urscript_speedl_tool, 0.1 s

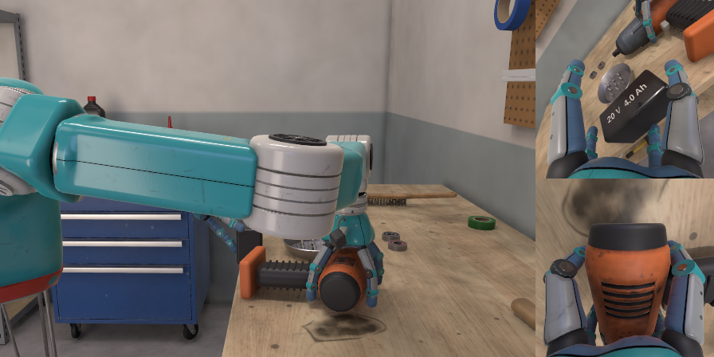R 131 326 728, 2 100 -2, -44 3 90, 114, tips 0 -61 123, 69 0 123, 0 66 123, -59 0 123. L -45 268 925, 90 41 -14, -13 -5 -99, 126, tips 0 73 123, 73 0 123, 0 -73 123, -70 0 126. Camera 1247, 0 20 98, 100 0 0

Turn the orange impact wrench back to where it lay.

speedl(in_tool([0.000, 0.000, 0.000, 0.00, 0.00, 0.00]), a=5) # right
rq_move(28) # right
set_thumb([0.000, 0.014, 0.000]) # right
set_index([0.000, 0.000, 0.000]) # right
set_middle([0.000, 0.000, 0.000]) # right
set_ring([0.011, 0.000, 0.000]) # right
speedl(in_tool([0.034, -0.007, 0.067, 0.00, 0.00, 0.00]), a=5) # left
rq_move(0) # left
set_thumb([0.000, 0.000, 0.000]) # left
set_index([0.000, 0.000, 0.000]) # left
set_middle([0.000, 0.000, 0.000]) # left
set_ring([0.000, 0.000, 0.000]) # left
